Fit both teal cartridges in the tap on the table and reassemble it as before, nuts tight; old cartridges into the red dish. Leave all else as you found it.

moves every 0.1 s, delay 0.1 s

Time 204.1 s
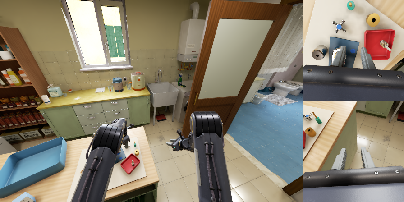C531 R532671384449564557575500566034e546563320 L444674379500600500568500427034e458574313

L467485498
L481504499
L494511499
L499506499
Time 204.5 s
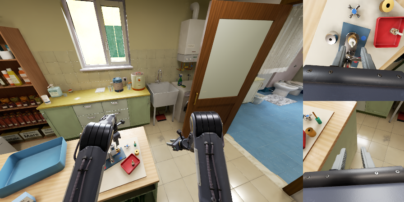C531 R532671384449564557575500566034e546563320 L430668378500600500571500430034e451571312

L500500499
L500499499500499500500
hold
hold
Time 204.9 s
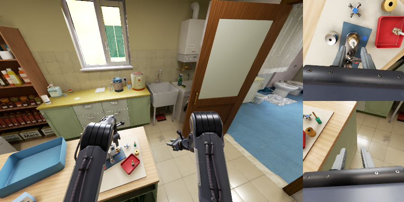C531 R532671384449564557575500566034e546563320 L429669378500600500571500430034e451572313

L500502499
L499505500
L499512500
L499517499
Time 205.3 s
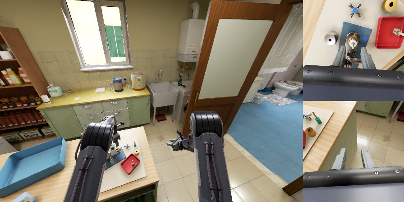C531 R532671384449564557575500566034e546563320 L429670378500600500572500430034e451573313

L500519498
L500517499
L500513499
L500509499
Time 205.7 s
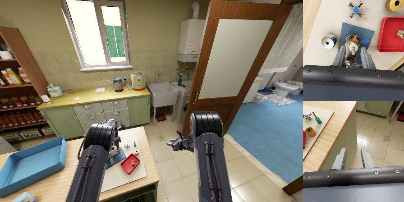C531 R532671384449564557575500566034e546563320 L429678378500600500572500430034e450576316

L500504499
hold
hold
L500499499500500500483
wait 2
